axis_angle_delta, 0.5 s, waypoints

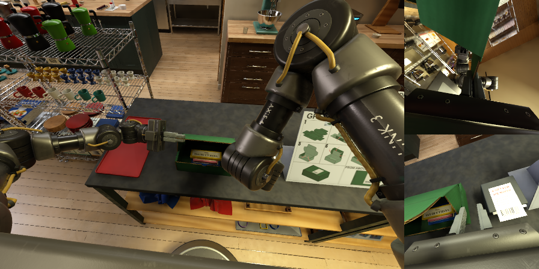R 463 -121 154, 68 -2 -73, -4 -100 -2, 26. L 463 115 224, -17 -98 15, 70 -1 71, 2. Base. Camera 125 10 655, 64 6 -76, 10 -100 0

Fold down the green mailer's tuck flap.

right position: 1.6 -2.0 0.1; rotation: 0.43 0.28 -0.86 15.9; gripper: 6.6
left position: -2.2 -0.1 -4.3; rotation: -0.02 -1.00 0.00 39.7; gripper: 0.0
base: 0.0 0.0 0.0
